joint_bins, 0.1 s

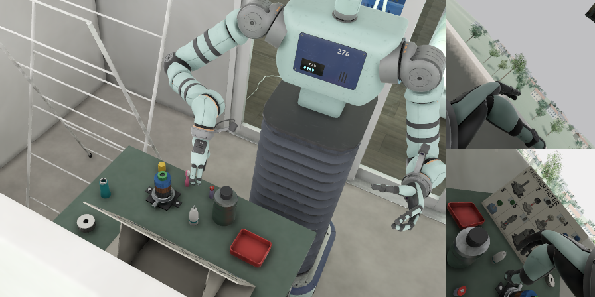R joints 17 49 -28 127 56 -93 70, 406 -219 161, 0 0 -100, 99 17 0, 42, tips 13 13 105, 20 67 105, 5 67 105. L joints 5 20 11 131 45 -44 101, 475 260 406, 64 -75 14, -76 -65 -1, 81, tips 13 10 103, 18 -89 104, 3 -89 105. Torso joints 346. Base. Camera 1198 174 1188, -64 -27 -72, -44 90 6

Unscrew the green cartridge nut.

126 126 130 128 125 118 143 138 128 128 128 128 128 128 128 128 128 128 128 128 128 128 128 128 255 128 128 128 128 128 128 128 128 128 128 128 128 128
